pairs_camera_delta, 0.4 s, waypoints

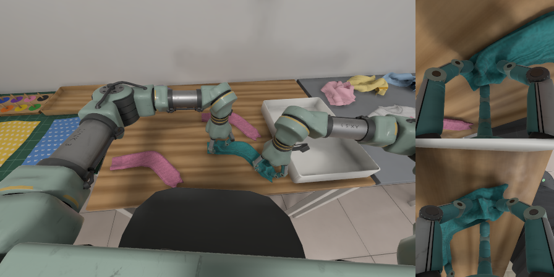R 222 110 582, 0 62 78, -39 72 -57, 42, tips 0 -30 146, 25 14 146, -25 14 146. L 39 27 647, 0 62 79, 100 1 0, 41, tips 0 30 146, 24 -14 147, -24 -14 147. Base. Head 3 52. Camera 1332, 0 -62 -79

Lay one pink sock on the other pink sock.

R: position x=+3 y=+3 z=-2 grip=-1 thumb thumb_x=+0 thumb_y=+0 thumb_z=+0 index index_x=+0 index_y=+0 index_z=+0 middle middle_x=-1 middle_y=+0 middle_z=+0 | L: position x=-11 y=+0 z=+0 grip=+1 thumb thumb_x=+0 thumb_y=+0 thumb_z=+0 index index_x=+0 index_y=+0 index_z=+0 middle middle_x=-2 middle_y=-1 middle_z=+0 | base forward=+0 left=+0 turn_left=+0.0
